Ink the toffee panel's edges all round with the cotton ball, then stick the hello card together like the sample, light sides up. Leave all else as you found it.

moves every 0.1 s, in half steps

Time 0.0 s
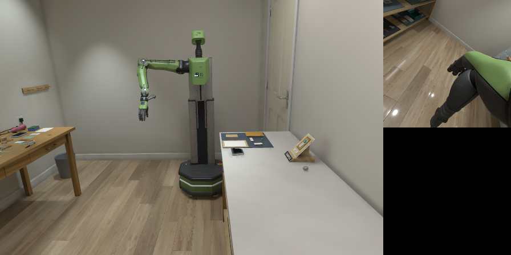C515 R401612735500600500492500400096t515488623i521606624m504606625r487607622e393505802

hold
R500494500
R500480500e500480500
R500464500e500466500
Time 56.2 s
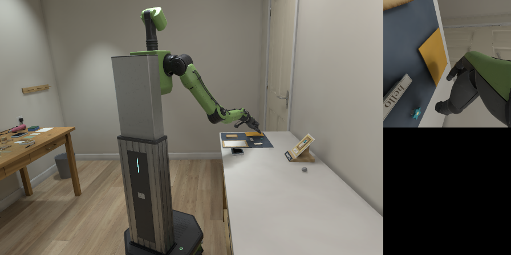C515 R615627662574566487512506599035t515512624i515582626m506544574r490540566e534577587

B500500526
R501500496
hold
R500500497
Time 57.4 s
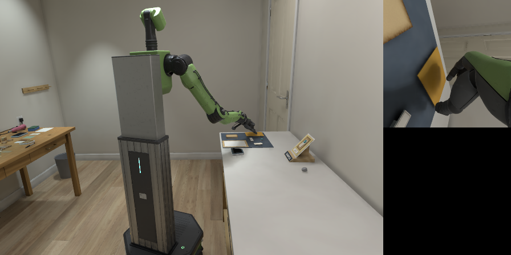C515 R611631670574567498507494600035t515512624i515581626m506544574r490540566e534578590

R499526501517498503500
R499524501510500501500
R500518503504500501500t500503500i500498500
R500510503t500505500i500496500m500500499r500500499
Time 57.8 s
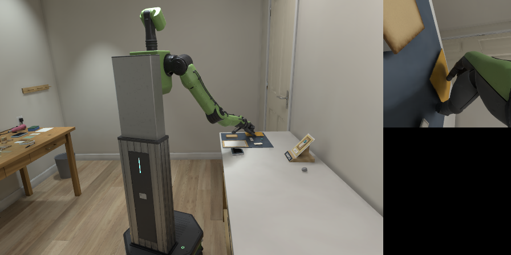C515 R611636671573568505507486599035t514512624i515580626m506544574r490540566e533578591

R500506503i500496499m500500497r500500497
R500502506490500499500t502505500i501495499
R500500506477500500500t502505500m500500497r500500497
R500498506472500500500i501496500m500500497r500501498
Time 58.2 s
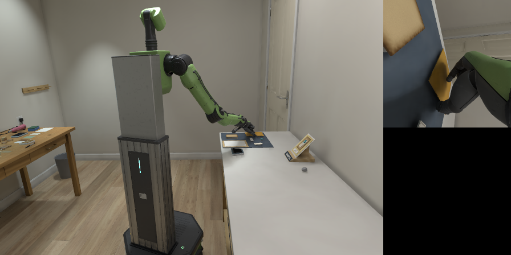C515 R611635671573568500507493600031t515514624i515578625m506544571r490540563e533578594

R499498504473500501500
R499498504475500503500t501505499
R500498506473500504500i501496500r500500499
R500498506473500504500t500505500i501496500
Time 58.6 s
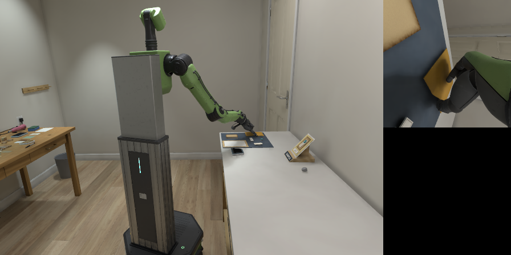C515 R611634672573567489507509599028t515516624i514576625m506544569r490541561e533577599

R500500506473502507500
R503500506473502510500
R503500506474502511500t501505500i501497500
R501500507474504514500
